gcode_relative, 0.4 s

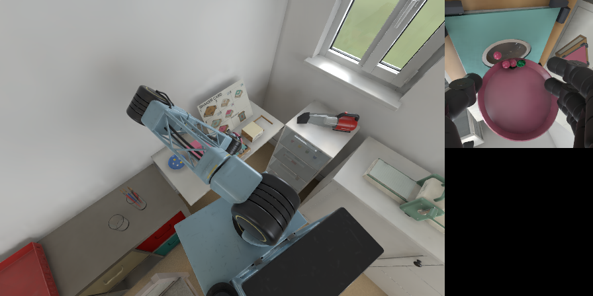R 573 -269 97, 48 -40 -78, 88 26 40, 85, tips 0 -62 176, 30 45 178, 0 46 178, -30 70 178. Camera 0 167 1134, 46 -28 -84, -52 -85 0

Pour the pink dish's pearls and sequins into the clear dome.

G91 G1 X-0.7 Y3.3 Z-0.2 A-4.4 B-0.7 C0.1 S69.8
